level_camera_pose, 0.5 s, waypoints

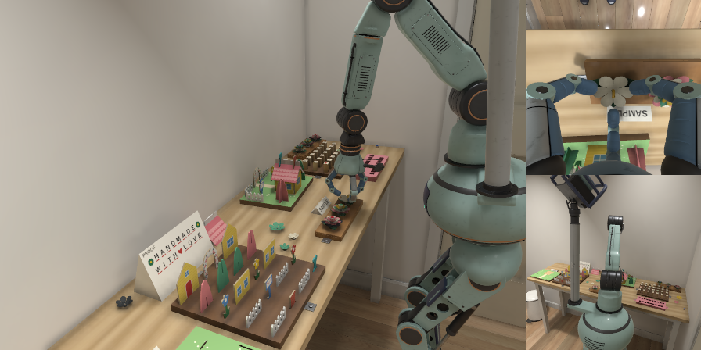R 240 578 1143, -1 100 0, -84 0 -54, 46, tips 0 -31 133, 27 16 133, -27 15 132. Base. Camera 616, -2 39 92, 100 5 0
R560645536499600500416500446046t500500500i500500500m500500500 B500500500

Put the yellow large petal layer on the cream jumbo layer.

R562636548500600500413500451039t500502499i496497498m503498499
